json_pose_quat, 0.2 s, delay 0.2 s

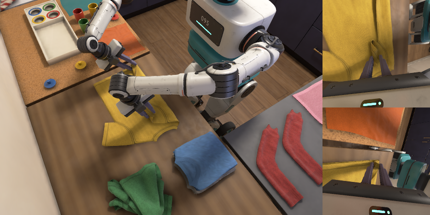R 437 -135 34, -60 0 -80, -80 -1 60, 22. L 494 135 37, -34 0 -94, -94 -1 34, 23. Base. Camera 674 539 808, -26 -44 -86, -86 52 -1
{"right": {"position": [0.437, -0.135, 0.034], "rotation": [0.226, 0.673, -0.667, -0.225], "gripper": 0.022}, "left": {"position": [0.494, 0.135, 0.037], "rotation": [0.120, 0.699, -0.694, -0.123], "gripper": 0.023}, "base": [0.000, 0.000, 0.000]}

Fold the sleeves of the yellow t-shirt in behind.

{"right": {"position": [0.455, -0.136, 0.039], "rotation": [0.193, 0.683, -0.677, -0.191], "gripper": 0.025}, "left": {"position": [0.520, 0.135, 0.040], "rotation": [0.086, 0.704, -0.700, -0.086], "gripper": 0.028}}
